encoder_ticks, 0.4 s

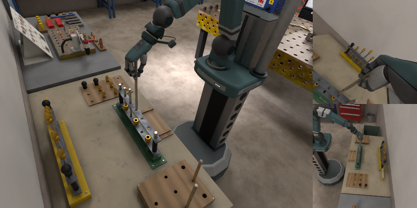R joints 1 3 116 22 0, 567 4 367, 5 0 -100, 100 -3 5, 3, tips 15 35 125, 25 54 126, 6 52 126. Torso joints 628. Base. Camera 881 586 837, -43 -59 -69, -83 55 5
2063,2083,3365,2294,2051,3,15,35,125,25,54,126,6,52,126,628,0,0,2048

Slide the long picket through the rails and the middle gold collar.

2076,2084,3375,2283,2049,0,14,43,122,23,50,125,6,48,124,628,0,0,2048
